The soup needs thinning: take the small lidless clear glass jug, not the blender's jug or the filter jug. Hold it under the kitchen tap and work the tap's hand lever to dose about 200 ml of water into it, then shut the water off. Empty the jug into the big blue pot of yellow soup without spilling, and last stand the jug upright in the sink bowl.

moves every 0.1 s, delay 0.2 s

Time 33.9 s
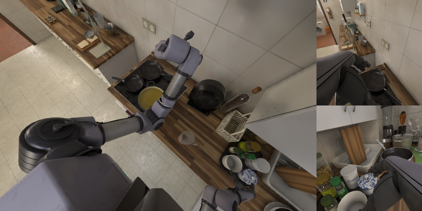C568 R621683206543571556581497442096t515488623i526605624m505606625r484606622l460602603e522641138 L514604364535587535571500429096t515512623i526395624m505394625r484394622l460398603e493624282 E542569

hold
E490497
E466489
E433479
E400469
E379462
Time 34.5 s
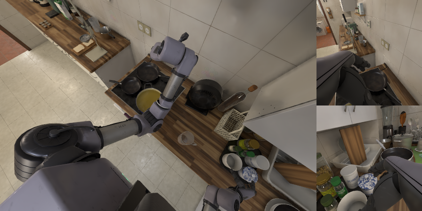C567 R623683215538571559585497448096t515488623i526605624m505606625r484606622l460602603e529642139 L505604364532587537576500434096t515512623i526395624m505394625r484394622l460398603e489625281 E538567

E372460
E382463
E408471
E445483
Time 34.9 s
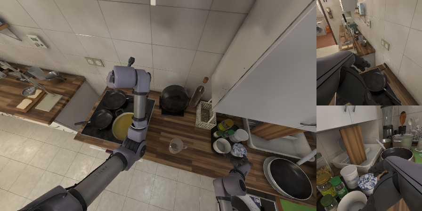C558 R619685273506571570600497495096t515488623i526605624m505606625r484606622l460602603e572644162 L444607348511587548598500478096t515512623i526395624m505394625r484394622l460398603e470627268 E510559

hold
hold
hold
hold
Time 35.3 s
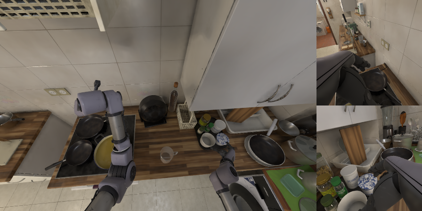C554 R605687300488571570598497520096t515488623i526605624m505606625r484606622l460602603e587645181 L417608330498587549600500503096t515512623i526395624m505394625r484394622l460398603e462628258 E495554

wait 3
B499505498
B497513494
B495522490
B493531487
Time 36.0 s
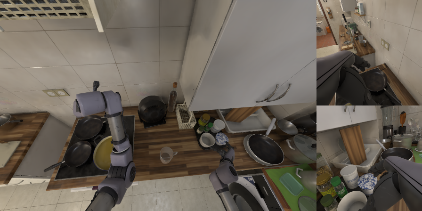C554 R605686301488571570598497520096t515488623i526605624m505606625r484606622l460602603e587645182 L417608329498587549600500503096t515512623i526395624m505394625r484394622l460398603e462628258 E495554

B491539483
B489546480
B488552478
B487557475
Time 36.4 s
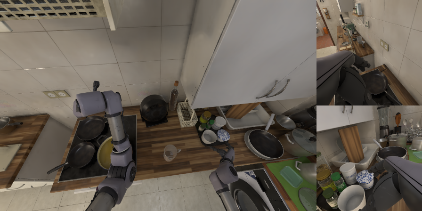C554 R605686301488571570598497520096t515488623i526605624m505606625r484606622l460602603e588645182 L417608329498587549600500504096t515512623i526395624m505394625r484394622l460398603e462628258 E495554

B487562473
B486565472
B485567471
B485570469
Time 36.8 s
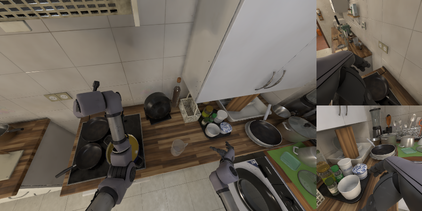C554 R605686301488571569598497520096t515488623i526605624m505606625r484606622l460602603e588645182 L417608329498587549600500504096t515512623i526395624m505394625r484394622l460398603e462628258 E495554

B485569469
B485567471
B486565472
B487562473
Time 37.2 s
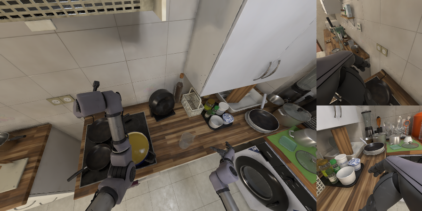C554 R605687301488571569598497520096t515488623i526605624m505606625r484606622l460602603e588645182 L416608329498587549600500504096t515512623i526395624m505394625r484394622l460398603e462628258 E495554

B487558474
B488552477
B490545480
B491539483
